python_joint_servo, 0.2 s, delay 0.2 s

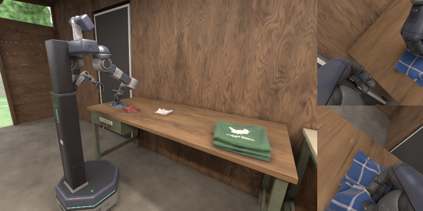R joints -3 58 -86 56 83 -44 -37, 456 163 815, 0 0 -100, 7 100 0, 2, tips 16 41 122, 21 57 125, 4 58 125, -12 54 122, -27 56 110. L joints 106 23 -67 112 58 -85 -41, 393 361 943, 16 -6 -99, -93 33 -17, 30, tips 15 -25 124, 21 -69 125, 4 -69 125, -12 -70 121, -28 -72 110. Torso joints 624. Base. Camera -526 -1191 1243, 76 59 -26, 62 -78 2
right.servo_j([-0.045, 1.017, -1.494, 0.978, 1.442, -0.763, -0.641])
right.gripper.move(0.002)
right.move_thumb(0.016, 0.041, 0.122)
right.move_index(0.021, 0.057, 0.125)
right.move_middle(0.004, 0.058, 0.125)
right.move_ring(-0.012, 0.054, 0.122)
right.move_little(-0.027, 0.056, 0.110)
left.servo_j([1.856, 0.406, -1.171, 1.959, 1.011, -1.481, -0.708])
left.gripper.move(0.030)
left.move_thumb(0.015, -0.025, 0.124)
left.move_index(0.021, -0.069, 0.125)
left.move_middle(0.004, -0.069, 0.125)
left.move_ring(-0.012, -0.070, 0.121)
left.move_little(-0.028, -0.072, 0.110)
torso.move(0.624)
base.move(0.000, 0.000, 0.000)

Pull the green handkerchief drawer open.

right.servo_j([-0.042, 1.024, -1.493, 0.990, 1.438, -0.771, -0.629])
right.gripper.move(0.000)
right.move_thumb(0.016, 0.046, 0.120)
right.move_index(0.021, 0.053, 0.123)
right.move_middle(0.004, 0.056, 0.124)
right.move_ring(-0.012, 0.053, 0.122)
right.move_little(-0.027, 0.055, 0.110)
left.gripper.move(0.029)
left.move_index(0.021, -0.070, 0.125)
left.move_ring(-0.012, -0.070, 0.122)
left.move_little(-0.028, -0.073, 0.110)
